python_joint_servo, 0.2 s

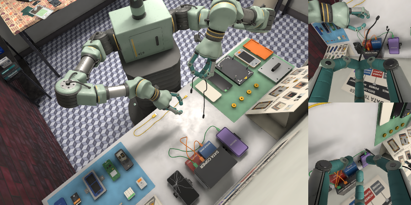R joints 111 28 -114 127 78 -41 56, 433 37 962, 25 59 -77, 30 71 64, 32, tips 0 -24 146, 21 12 146, -21 12 147. L joints 110 41 -61 108 147 -117 59, 451 123 1202, 30 -40 -87, -47 73 -50, 0, tips 0 6 133, 7 -5 134, -7 -5 134. Torso joints 309. Base. Camera 871 -105 1873, -49 4 -87, 30 95 -12
right.servo_j([1.941, 0.490, -1.985, 2.218, 1.368, -0.715, 0.983])
right.gripper.move(0.032)
right.move_thumb(0.000, -0.024, 0.146)
right.move_index(0.021, 0.012, 0.146)
right.move_middle(-0.021, 0.012, 0.147)
left.servo_j([1.912, 0.712, -1.061, 1.885, 2.570, -2.047, 1.024])
left.gripper.move(0.000)
left.move_thumb(0.000, 0.006, 0.133)
left.move_index(0.007, -0.005, 0.134)
left.move_middle(-0.007, -0.005, 0.134)
torso.move(0.309)
base.move(0.000, 0.000, 0.000)

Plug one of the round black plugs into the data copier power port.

right.servo_j([1.939, 0.455, -2.020, 2.120, 1.512, -0.608, 0.657])
right.move_middle(-0.020, 0.012, 0.146)
left.servo_j([1.911, 0.712, -1.061, 1.884, 2.569, -2.047, 1.023])
left.move_thumb(0.000, -0.005, 0.124)
left.move_index(-0.008, 0.004, 0.121)
left.move_middle(0.008, 0.004, 0.121)
